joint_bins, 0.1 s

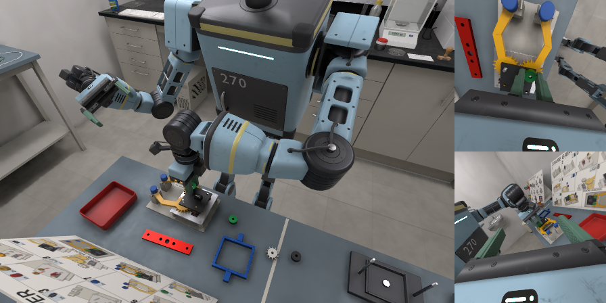R joints 30 22 30 114 -70 98 -23, 401 -288 231, 25 97 -7, 88 -26 -40, 110. L joints 94 12 -84 96 -104 94 -3, 429 -12 72, 0 0 -100, -100 -7 0, 22. Torso joints 467. Base. Camera 750 276 618, -63 -34 -70, -48 88 1

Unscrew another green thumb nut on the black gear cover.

128 128 128 128 128 128 128 255 125 128 131 128 126 131 170 0 128 128 128 128
